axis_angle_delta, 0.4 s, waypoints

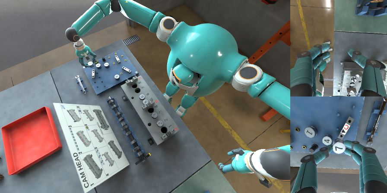R 432 -568 85, 0 0 -100, 99 -15 0, 27, tips 0 -23 145, 12 21 146, -12 21 147. L 381 384 211, 0 1 -100, 97 -26 -1, 46, tips 0 33 146, 12 -31 147, -12 -31 147. Base. Camera 597 123 822, -29 -29 -91, -68 73 -1

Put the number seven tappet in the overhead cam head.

right position: -1.4 8.6 5.0; rotation: 0.02 0.00 1.00 35.9; gripper: 1.2; thumb: 0.0 1.2 -0.4; index: 0.0 -1.0 -0.3; middle: 0.0 -1.0 -0.3
left position: -0.1 0.0 0.0; gripper: 4.6; thumb: 0.0 0.0 0.0; index: 0.0 0.0 0.0; middle: 0.0 0.0 0.0
